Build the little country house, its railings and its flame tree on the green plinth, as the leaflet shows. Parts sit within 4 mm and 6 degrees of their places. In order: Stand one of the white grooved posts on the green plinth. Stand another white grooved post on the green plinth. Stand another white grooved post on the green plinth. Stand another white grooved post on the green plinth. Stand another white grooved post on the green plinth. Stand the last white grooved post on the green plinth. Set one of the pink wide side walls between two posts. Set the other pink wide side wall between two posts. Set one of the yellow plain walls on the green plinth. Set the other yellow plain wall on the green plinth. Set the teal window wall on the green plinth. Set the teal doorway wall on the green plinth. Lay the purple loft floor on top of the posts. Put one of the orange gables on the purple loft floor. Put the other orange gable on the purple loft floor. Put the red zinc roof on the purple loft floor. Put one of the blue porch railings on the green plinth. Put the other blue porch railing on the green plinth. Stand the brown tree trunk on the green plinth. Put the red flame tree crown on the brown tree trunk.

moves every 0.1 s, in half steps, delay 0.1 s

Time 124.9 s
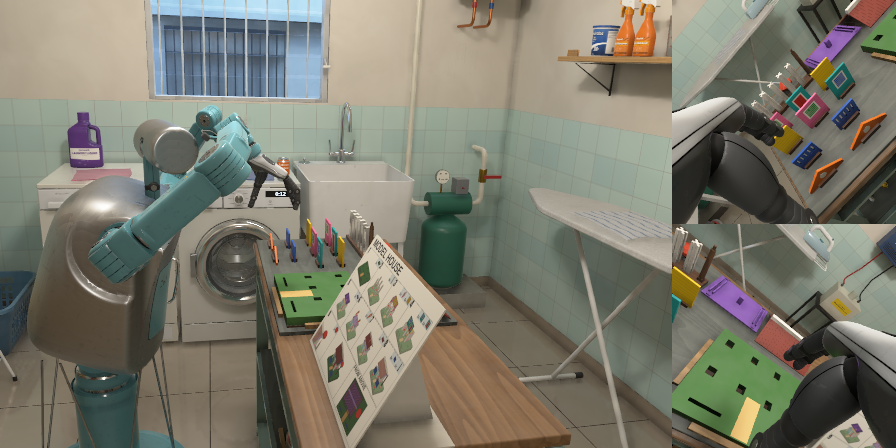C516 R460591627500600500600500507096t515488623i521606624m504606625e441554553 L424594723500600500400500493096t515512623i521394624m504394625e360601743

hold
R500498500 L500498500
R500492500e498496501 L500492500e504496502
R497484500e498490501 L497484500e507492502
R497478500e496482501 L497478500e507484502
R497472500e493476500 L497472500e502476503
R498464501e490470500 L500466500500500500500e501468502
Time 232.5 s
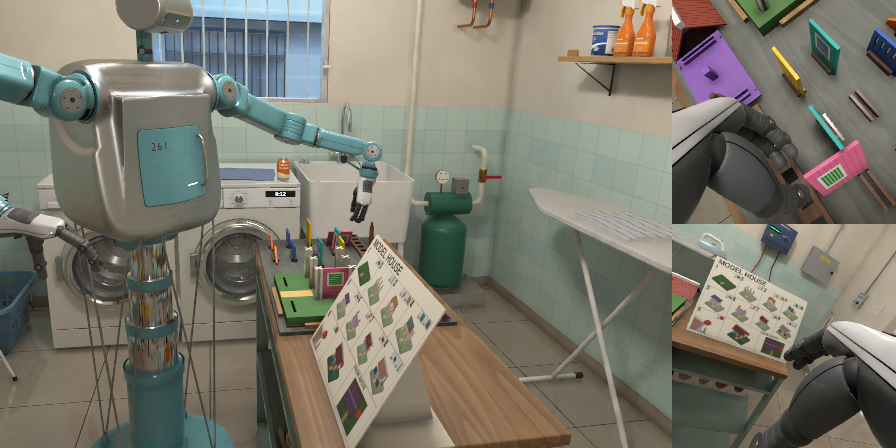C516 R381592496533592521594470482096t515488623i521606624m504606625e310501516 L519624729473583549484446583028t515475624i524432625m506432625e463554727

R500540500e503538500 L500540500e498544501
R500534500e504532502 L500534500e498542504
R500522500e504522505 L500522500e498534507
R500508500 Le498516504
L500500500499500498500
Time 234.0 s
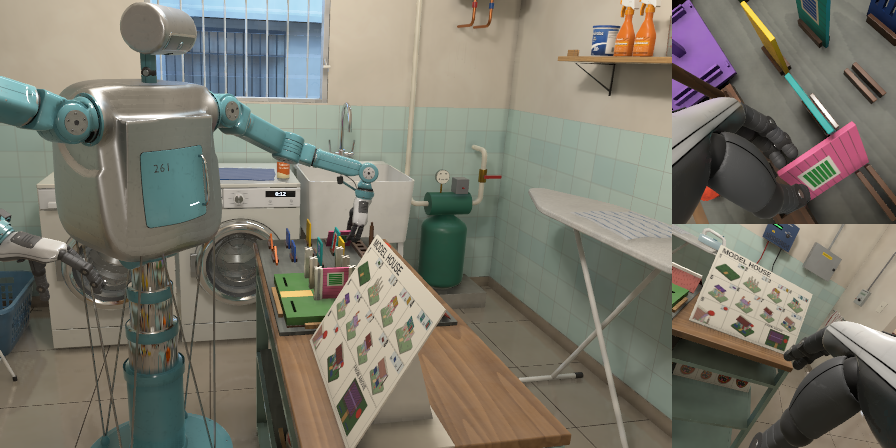C516 R381602496533592521594470482096t515488623i521606624m504606625e310510517 L516643734472583548484447583028t515475624i524432625m506432625e462569726

L494518509
L496508505
hold
hold
hold
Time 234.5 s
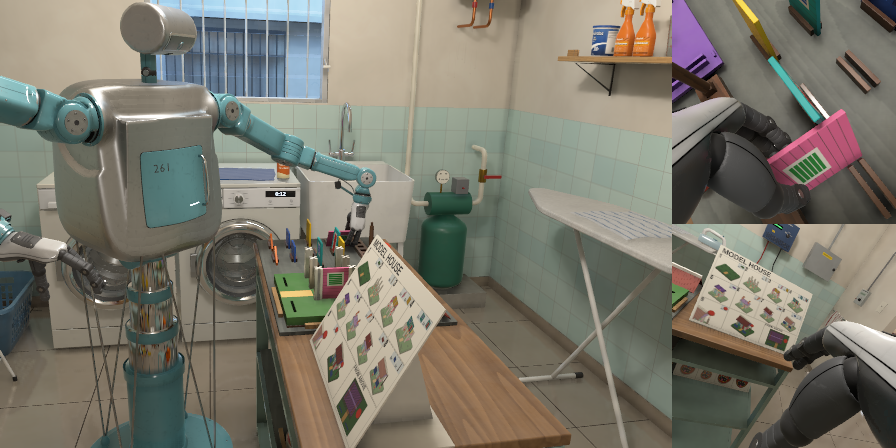C516 R381602496534592521594470482096t515488623i521606624m504606625e310510517 L514646736473583548484446583028t515475624i524432625m506432625e462570726

Lt500495500i500505500m500505500
hold
Lt500495500m500505500
Lt500496500i499505500m500505500
Lt500496500i500505500m500505500
Li500505500m500505500
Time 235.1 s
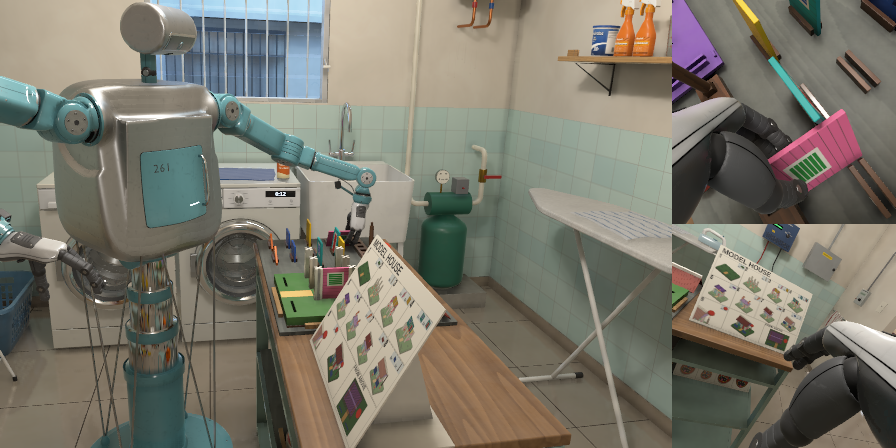C516 R381602496533592521594470482096t515488623i521606624m504606625e310510517 L515646736473583548484446583017t515469624i524437625m506438625e462570726

Lt500496500i500505500m500505500
Lt500496500i500505500m500505500
Lt500496500i500505500m500505500
Lt500496500i500505500m500506500
Lt500498499i499501499m500501499
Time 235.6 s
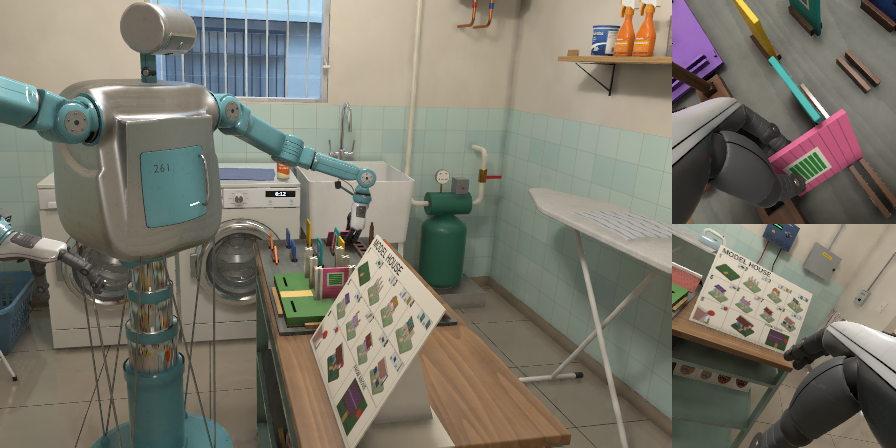C516 R381602496533592521594470482096t515488623i521606624m504606625e310510517 L515646736473583548484446583004t515464624i524445626m506445626e462570726

Lt500493498i499502499m500502498
Lt501488496i498504498m499504497
Lt501487496i499506498m499506497
Li499507498m499507497
hold
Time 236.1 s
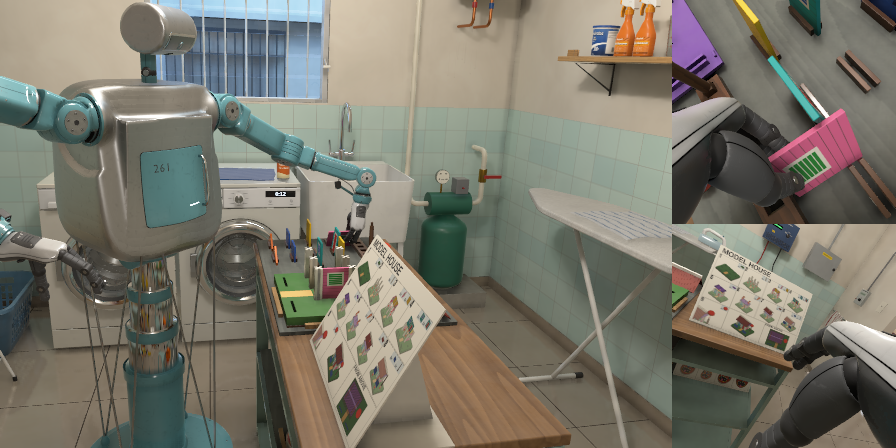C516 R381602496533592521594470482096t515488623i521606624m504606625e310510517 L515646736473583548484446583001t515463624i524446625m506446625e462570726

hold
Lt501488496
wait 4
L500496500
L500492500
L501484502
L500478500
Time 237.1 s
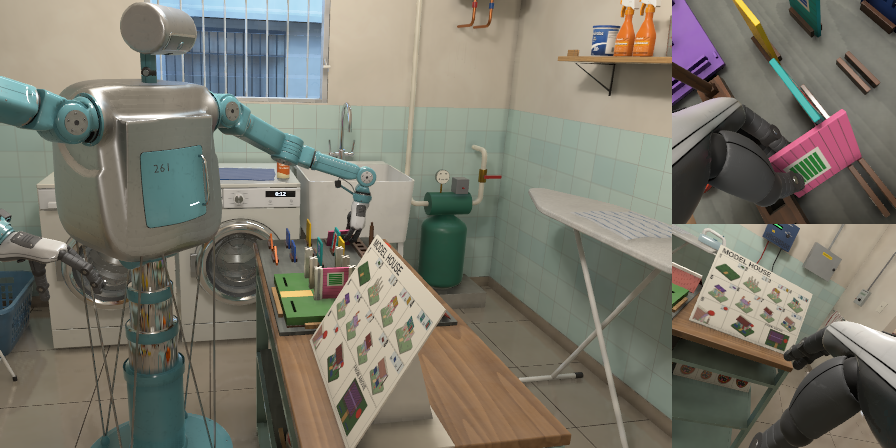C516 R381602496533592521594470482096t515488623i521606624m504606625e310510517 L515644736473583548484446583001t515463624i524446626m506447625e461569727

L500470503
L499468508
L499480506
hold
hold
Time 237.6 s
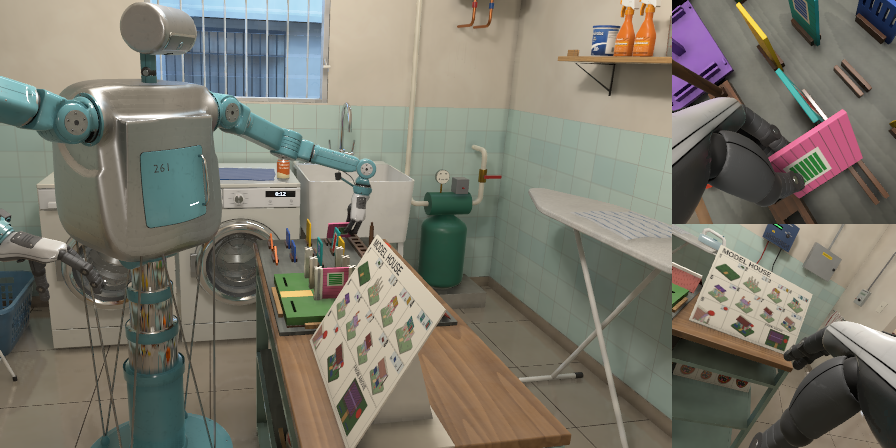C516 R381602496533592521594470482096t515488623i521606624m504606625e310510517 L515639737473583548484446583001t515463624i524447626m506447625e460566730

L500498500
R498490501e498492501 L500490500e497494500
R498476501e494478502 L500476500e496484498
R500460500e492466503 L500462500e496470498
R500450500e494456505 L500452500499500498500e496462501
R500448500e496454505 L498450501e496460501
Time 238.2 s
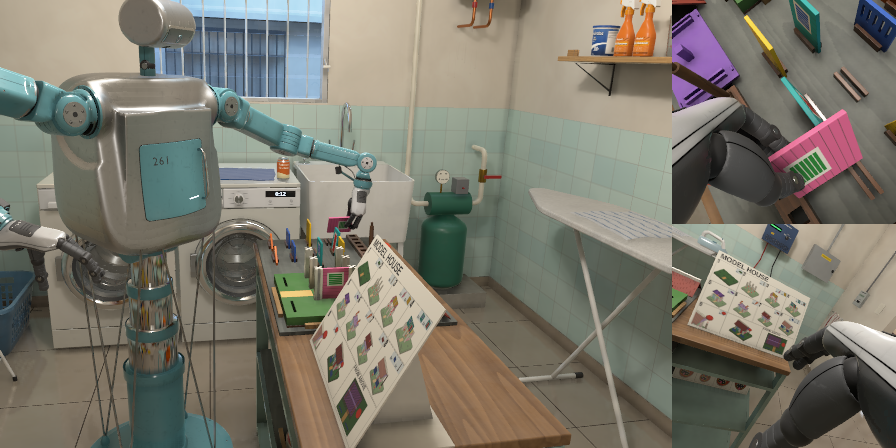C516 R381594496534592521594470482096t515488623i521606624m504606625e309503518 L515631737473583548484447583001t515463624i524447626m506447625e459560730

R500456500e497458502 L498456501e498462497
R500460500e496462501 L499458498e501464494
R500458500e496460501 L499456498e499462496
R500454500e497458502 L500454500e500458497
R500456500e497460502 L500456500e502460496
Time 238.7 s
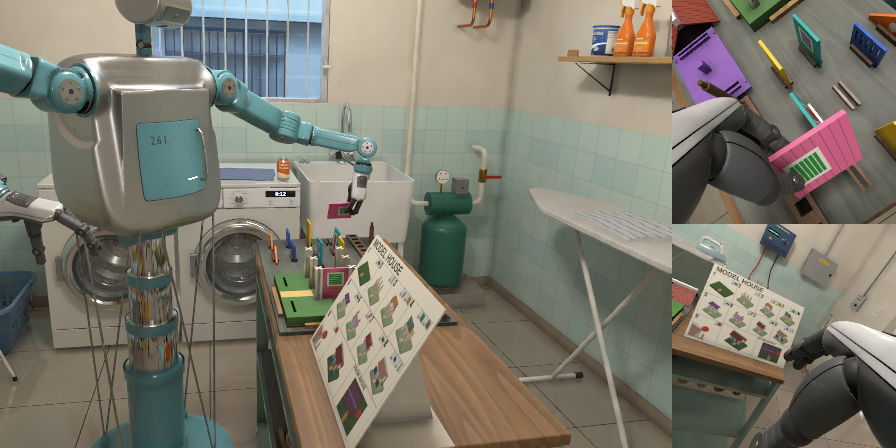C516 R381581496534592521594470482096t515488623i521606624m504606625e308491518 L514618737473584548484447583001t515463624i524447626m506447625e459549729

R500466500e496466498 L500466500501500502500e503466490
R502480499e498480497 L500480500e504476489
Le502490493
R500500500
hold
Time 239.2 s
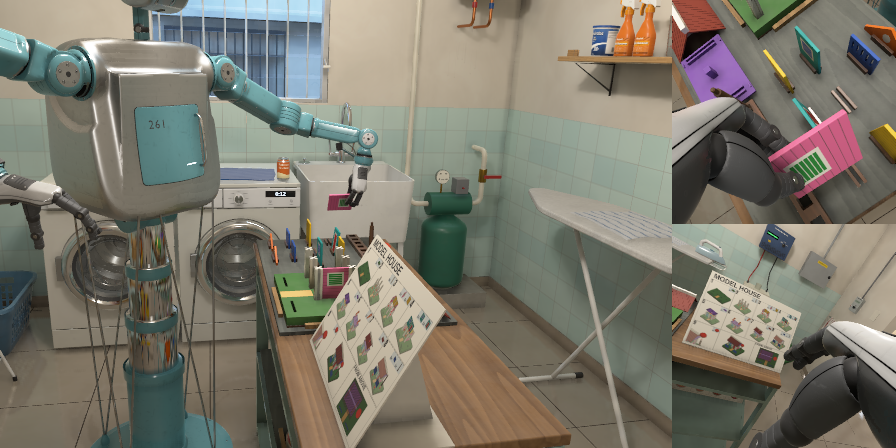C516 R381577496533592521594470482096t515488623i521606624m504606625e308487518 L514614737473583548484447583001t515463624i524447626m506447625e459544727

hold
hold
L495490484498502491500
L489484466499506481500
L482482449498508474500
L480484435495508469500
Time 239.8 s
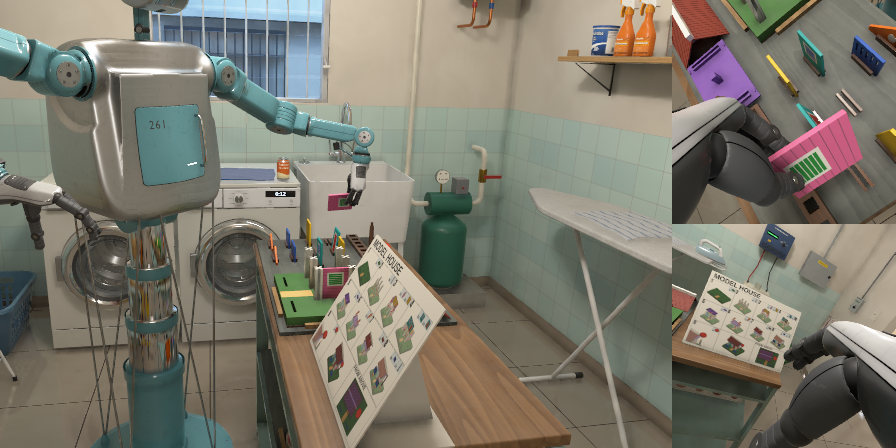C516 R382577496533592521594470482096t515488623i521606624m504606625e307487518 L514612733479585549482448584001t515463624i524447626m506447625e454544732

L478488429495510466500
L478490429495510466500
L479490431495510466500i498507497m500505498
L479492431495510466500
L477494432495510466500
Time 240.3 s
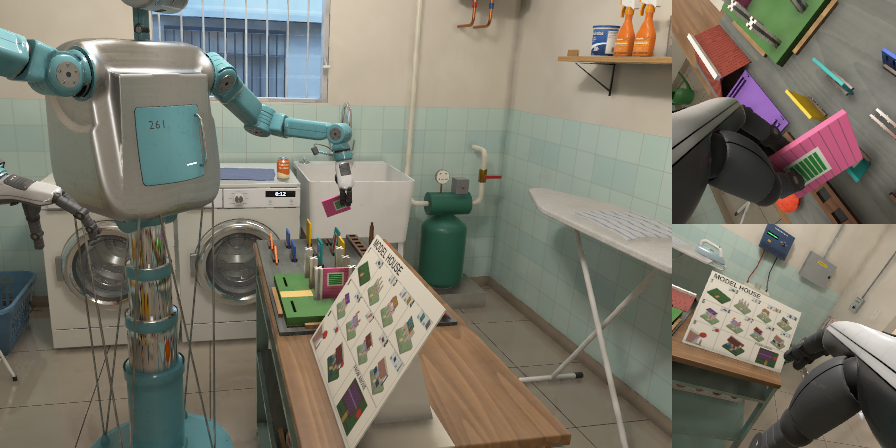C516 R381577496534592521594470482096t515488623i521606624m504606625e307487518 L509608713514588546475459587001t515463624i524447625m506446625e432550740

L478494429495510466500
L478494429495510464500e441538484
L479496431497512465500e439540478
L479496431495512466500
L479496431495510466500
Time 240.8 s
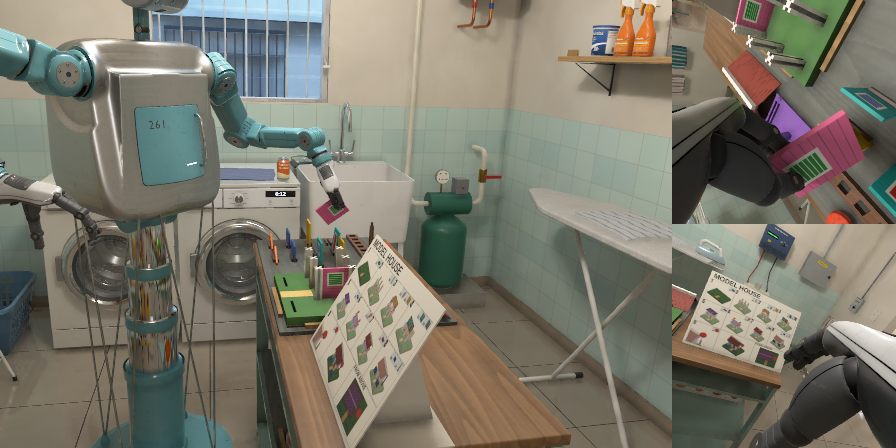C516 R381576496533592521594470482096t515488623i521606624m504606625e307487518 L505607696543581540472470591001t515463624i524447625m506446626e420558736

L479498431497510465500
L479498431497510465500
L479498431495510466500
L479498431495510466500
L480498430495512464500
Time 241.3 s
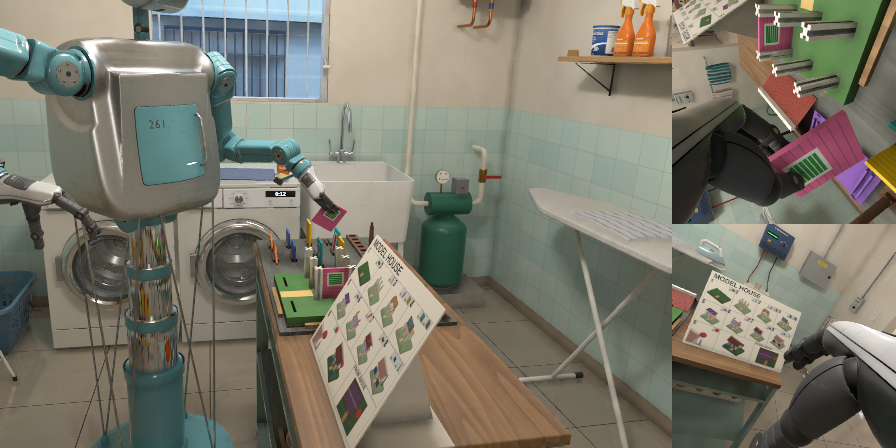C516 R381577496533592521594470482096t515488623i521606624m504606625e307487518 L500605675572562531473484595001t515463624i524447625m506446626e401570723

L480500430495512464500
L480502433497510465500
L480502433497510465500
L482504431495510466500
L482508436496510468500
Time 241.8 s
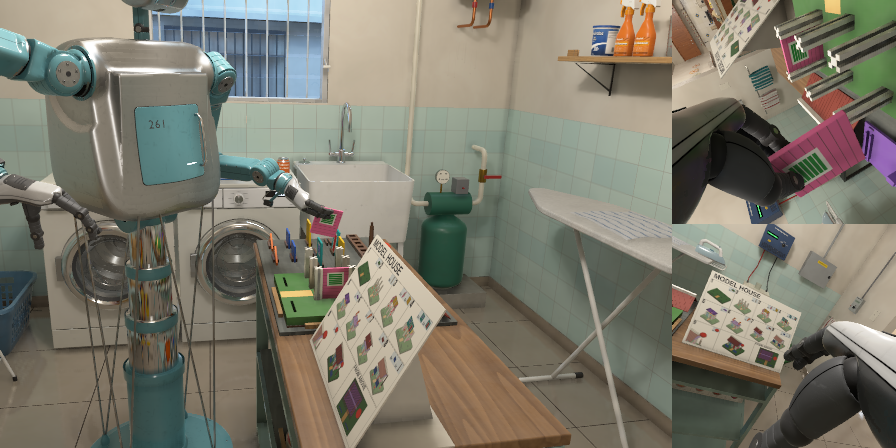C516 R381577496533592521594470482096t515488623i521606624m504606625e307487518 L495604656591536522479495598001t515463624i524447625m506446626e386575706

L486516451497508475500
L492520469498506484500
L496514485
hold
hold
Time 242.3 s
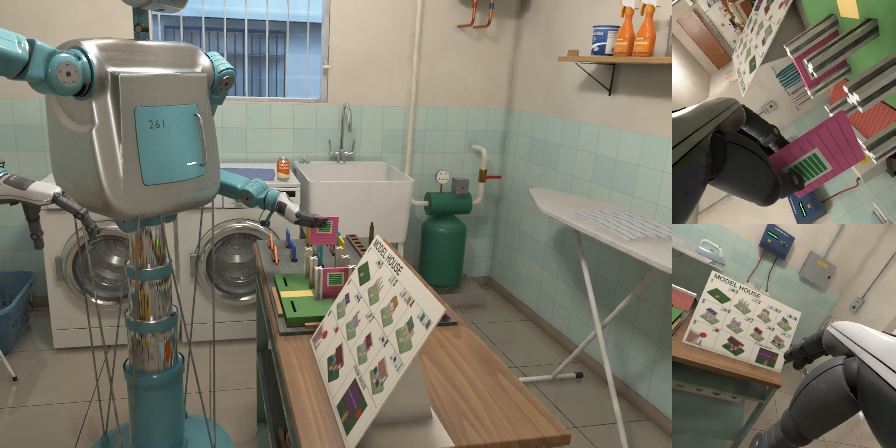C516 R381577496533592521594470482096t515488623i521606624m504606625e307487518 L493607646596521516483500599001t515463624i524447625m506446626e383577697

hold
hold
L500504500495500494500
L500508500493500488500
L500508500496500491500
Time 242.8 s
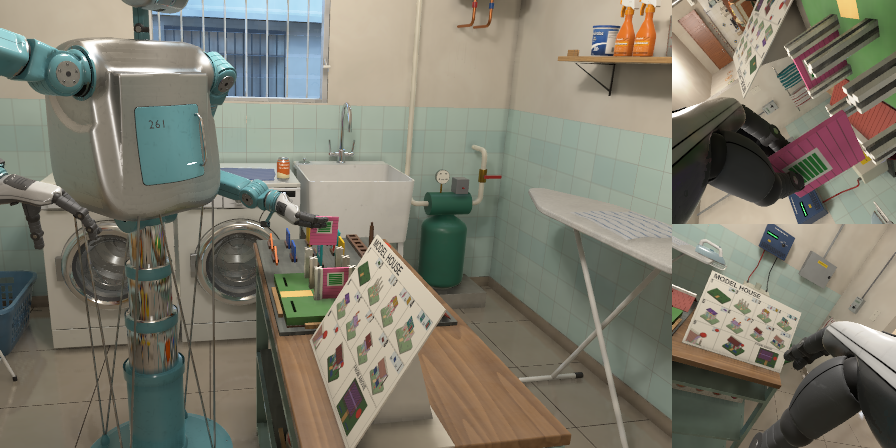C516 R381577496533592521594470482096t515488623i521606624m504606625e307487518 L493608646597519516483503599001t515463624i524447625m506446626e382577695

L500506500t502487496i498506498m499506497
L501506502
L501508502e505502506
L500510500
L499508498
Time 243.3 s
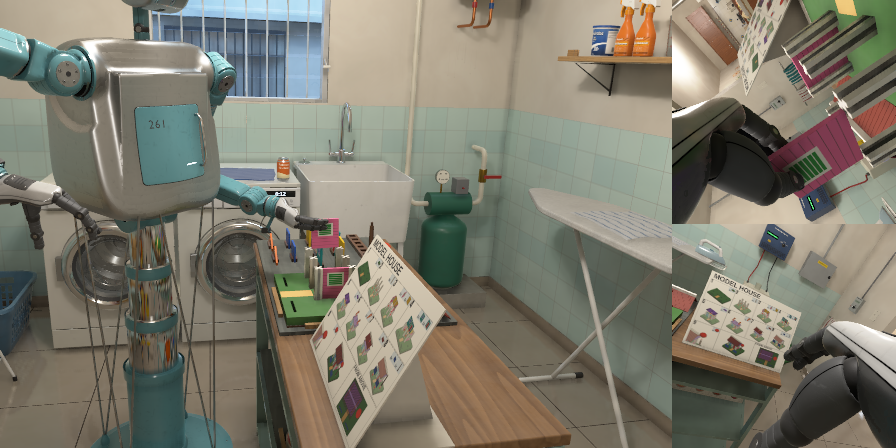C516 R381577496533592521594470482096t515488623i521606624m504606625e307487518 L493609646597516516484505599001t515462624i523446626m506446626e382577694

L500504500
L500502500
hold
hold
L501492502502502506500
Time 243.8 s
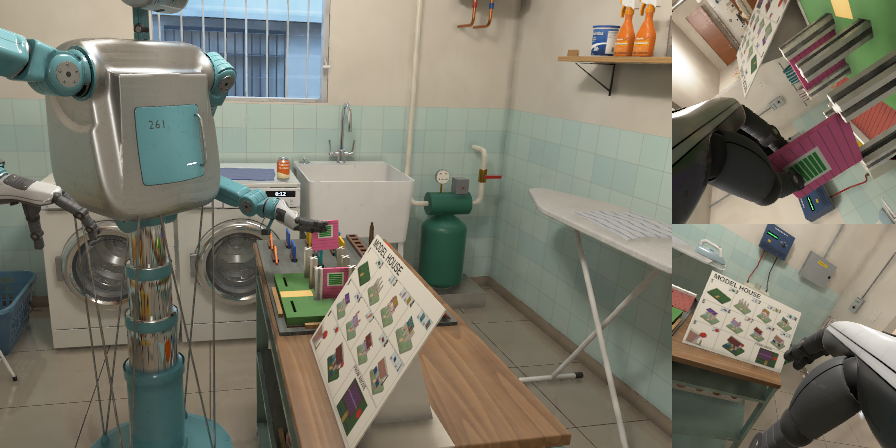C516 R381577496534592521594470482096t515488623i521606624m504606625e307487518 L493610646597516516484504599001t515462624i523446626m506446626e382577694

L501486502506504511500
L500488500506504508500
L498496501502502503500
L498502501
L500506500
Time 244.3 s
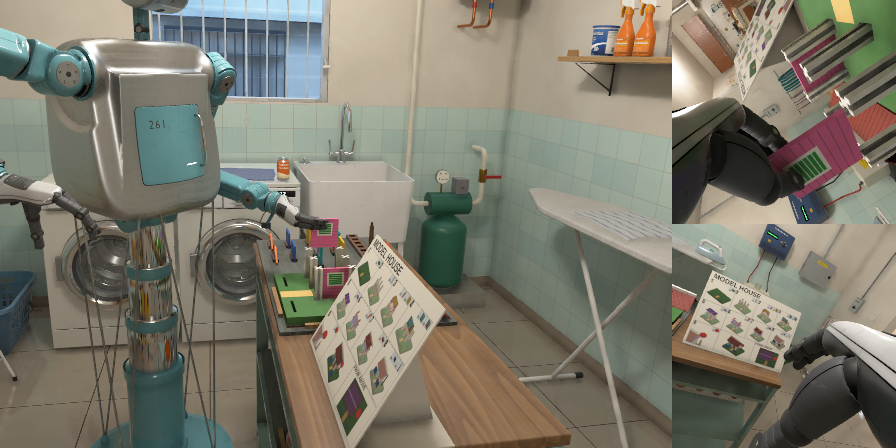C516 R381577496533592521594470482096t515488623i521606624m504606625e307487518 L493609646597521514486501599001t515462624i523446626m506446626e384577698

L500508500
L500508500
L500506500
hold
hold
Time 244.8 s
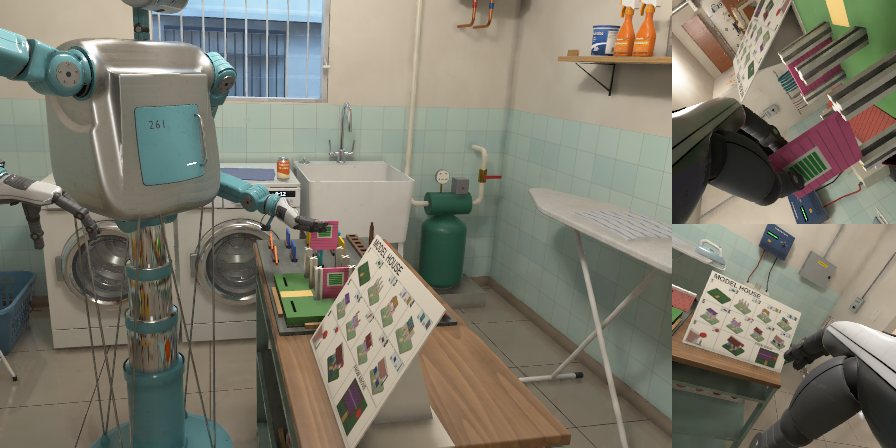C516 R381577496533592521594470482096t515488623i521606624m504606625e307487518 L493610646597521514486501599001t515462624i523446626m506446626e384577698

L500516500
L500534500
L502546499
L500554497
L500556500e517510490
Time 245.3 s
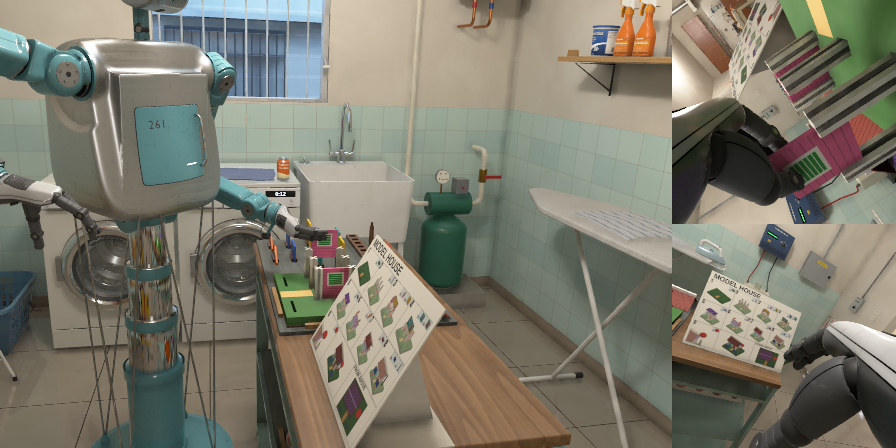C516 R381577496533592521594470482096t515488623i521606624m504606625e307487518 L493618646597521514486501599001t515462624i523446626m506446626e385578696

L500552500
L500544500
L500534500
L498524501t501488496i499507497m500506497
L500514500
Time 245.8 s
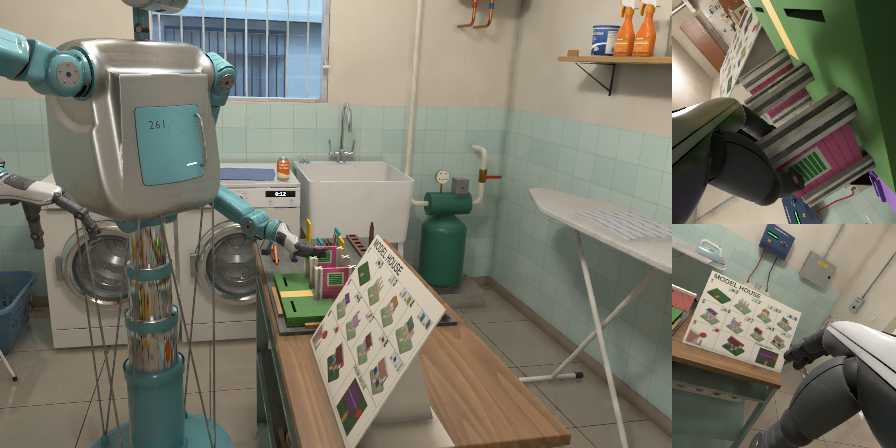C516 R381577496533592521594470482096t515488623i521606624m504606625e307487518 L493630646597521514486501599001t515462624i523446626m506446626e389581693

L500506500
hold
hold
L500500500502500499500t500494498i499503499m500503499
Lt501500500i500501500m500501500
L500500500500500500500t500501500i500499500m500499500
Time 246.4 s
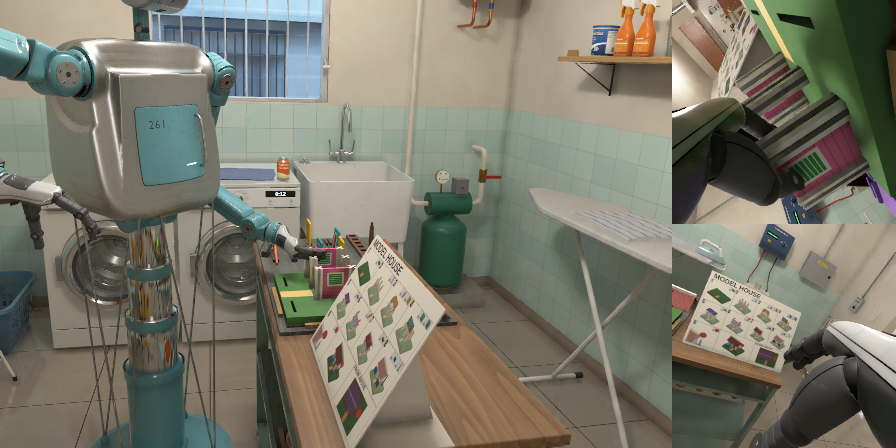C516 R381577496533592521594470482096t515488623i521606624m504606625e307487518 L493631646597520514486500599002t515463624i524446626m506446626e390581692

Lt500501500i500498500m500498500
Lt500502500i500497500m500497500
Lt500502500i500497500m500497500
Lt500506500i500493500m500492500
L500498500t500504500
Li500495500
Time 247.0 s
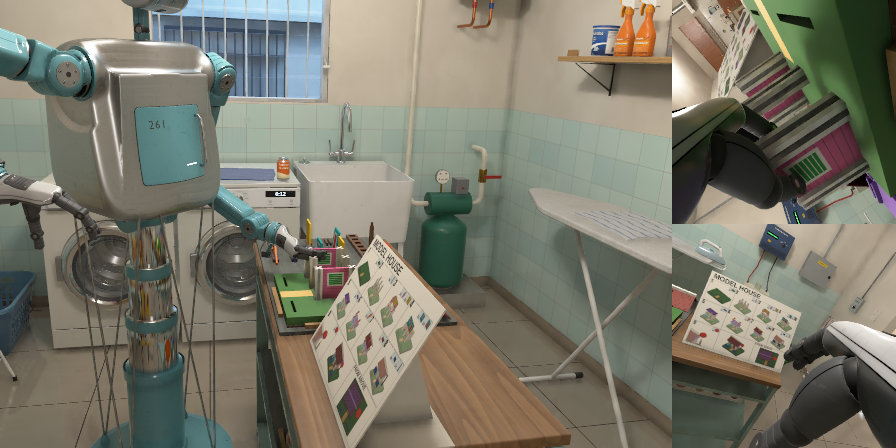C516 R381577496534592521594470482096t515488623i521606624m504606625e307487518 L493631646597520514486500599013t515468625i524440626m506440626e390581692

L500492500500500503500t500501500i500497500
L501478502498500511500t500506500i500493500m500494500
L502464503494498519500
L505448506490494527500
L506444511487490532500
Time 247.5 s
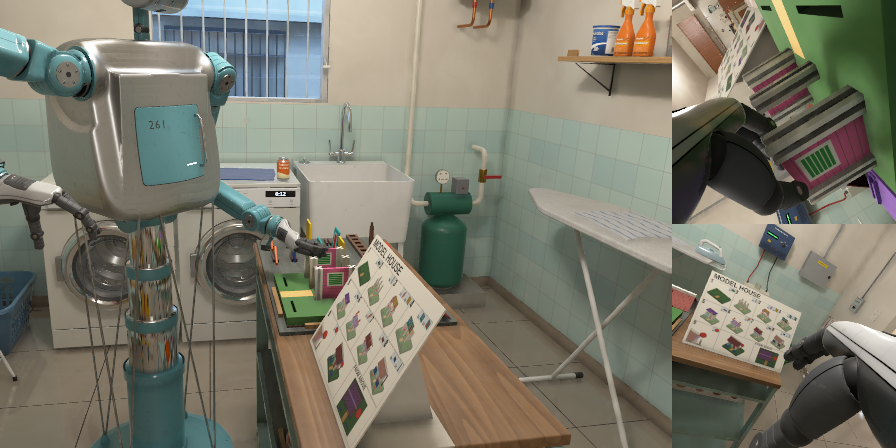C516 R381577496534592521594470482096t515488623i521606624m504606625e307487518 L493627646595528514485501599026t515473625i524432626m506432626e388580696

L506446515485486534500
L509454518485484531500
L510462520483482527500
L511468522481478524500
L512474526481476524500e505506484
